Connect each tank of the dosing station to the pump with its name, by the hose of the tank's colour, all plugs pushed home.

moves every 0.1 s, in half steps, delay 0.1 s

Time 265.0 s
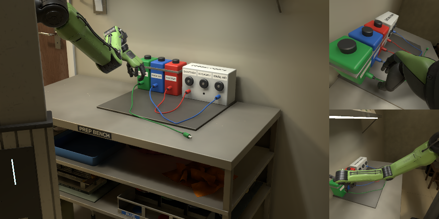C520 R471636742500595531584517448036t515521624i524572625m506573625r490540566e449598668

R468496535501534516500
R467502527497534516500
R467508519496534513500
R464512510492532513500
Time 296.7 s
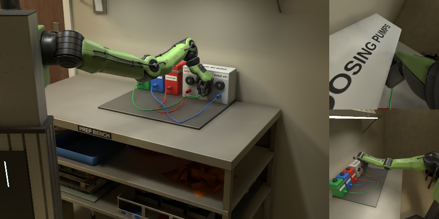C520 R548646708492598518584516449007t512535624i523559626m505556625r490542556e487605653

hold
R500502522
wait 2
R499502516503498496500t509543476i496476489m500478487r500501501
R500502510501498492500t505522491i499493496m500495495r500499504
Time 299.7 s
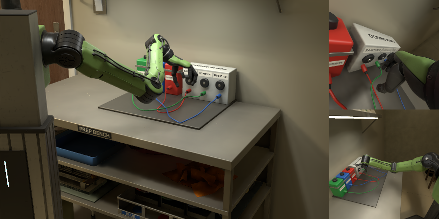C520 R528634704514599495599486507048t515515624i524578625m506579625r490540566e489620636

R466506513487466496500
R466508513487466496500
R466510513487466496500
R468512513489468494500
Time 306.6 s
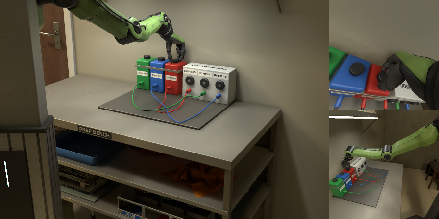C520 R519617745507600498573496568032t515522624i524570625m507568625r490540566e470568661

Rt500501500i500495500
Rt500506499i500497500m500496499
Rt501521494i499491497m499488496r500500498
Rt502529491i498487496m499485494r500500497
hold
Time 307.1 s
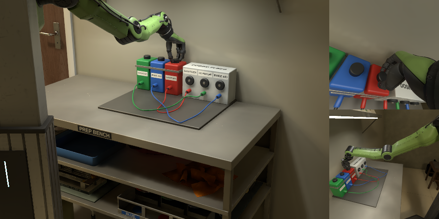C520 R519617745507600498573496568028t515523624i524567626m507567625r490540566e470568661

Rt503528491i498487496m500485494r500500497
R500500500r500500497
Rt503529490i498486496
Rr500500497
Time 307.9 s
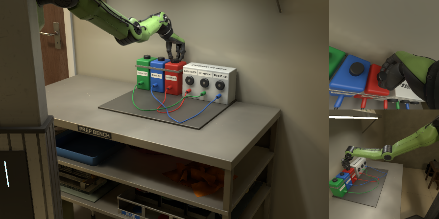C520 R519617745507600498574496568025t515526624i525567625m507567625r490541558e470569660

R473502465498506500500t504534485i496478492m498477490r500501499
R469502456498508500500t504533485i496477492m498476490
R463502451496508501500r500501499
R464502450496506501500r499501499
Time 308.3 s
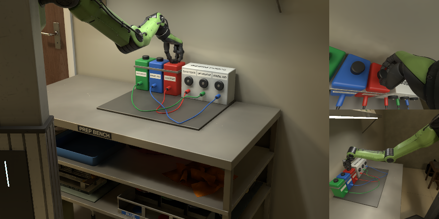C520 R515617740508600499576495565024t515533622i526573626m505572627r490542556e471575654

R467502456496506501500
R472502461498506502500
R474502461498506502500
R476502464
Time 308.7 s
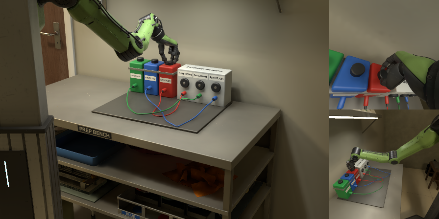C520 R510617733509600499578494563024t513533622i525573626m504572627r489543556e471581647

R479502468496504501500
R485502477
hold
Rt508530486
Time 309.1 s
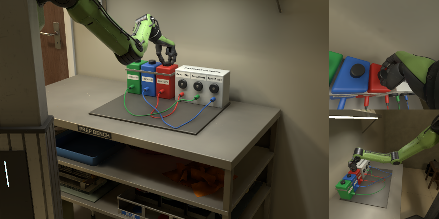C520 R507617730509600498578494562024t512533622i525572626m504572627r489543556e472583642

hold
Rt507523490i497481495m501480492
R501502496t502508498i499494499m501493498
R506500503t500499500i500501500m500501500
R505500505t500499500i499503500m499503500
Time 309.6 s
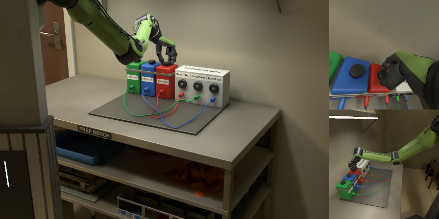C520 R507617730508600497579495562025t512531623i526571626m504571627r489543556e472583643

R504498503t500499499i499504500m499504500
R503480505t500498499i500505500m500505500
R502456500500504500500t502488500i499508499m501507499r500498504
R489442480500506498500t503486501i499504500m502504499r501499505
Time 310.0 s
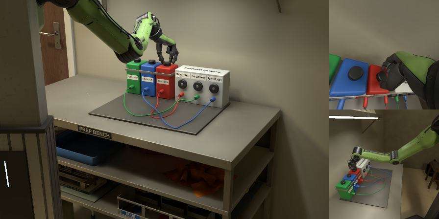C520 R508614730508600497579496561034t512527623i525577626m504576627r489543556e472582644

R475444455499504494500t503489502i499501500r501499505
R466458434497504491500t501496501i499498500m501499499r500499506
R462472425497504493500r500499505
R461482427497504495500t500501500m501499500r500499504
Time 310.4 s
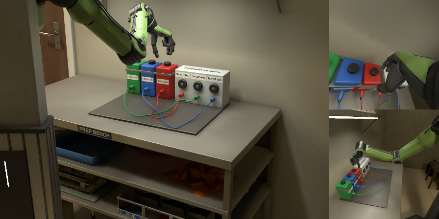C520 R503604720512599496581492558049t515515624i524579626m506579625r490541563e475583639

R464488433497502495500m501500500
R470490447497502495500
R478492460
R487496480
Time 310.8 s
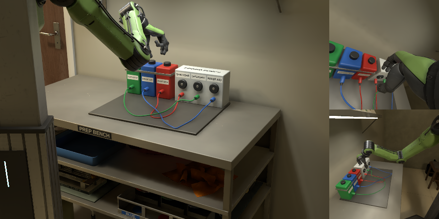C520 R496601707516599494582490557048t515515624i524578625m506578625r490540566e478585629

R495500493
hold
hold
hold
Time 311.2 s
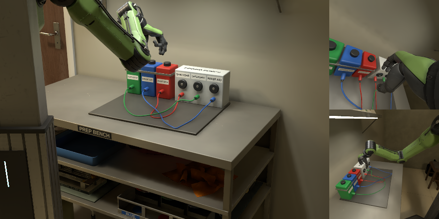C520 R495601706516599494582490557048t515515624i524578625m506578625r490540566e478586627

hold
hold
hold
hold
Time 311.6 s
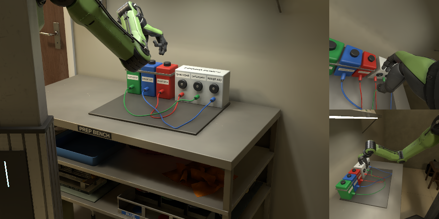C520 R495601706516599494582490557048t515515624i524578625m506578625r490540566e478586627

hold
hold
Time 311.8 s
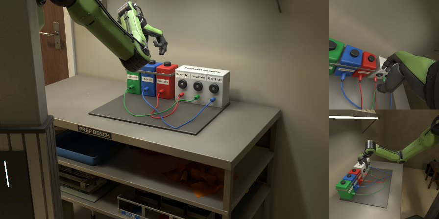C520 R495601706516599494582490557048t515515624i524578625m506578625r490540566e478586627

hold
hold
hold
R500500500
done
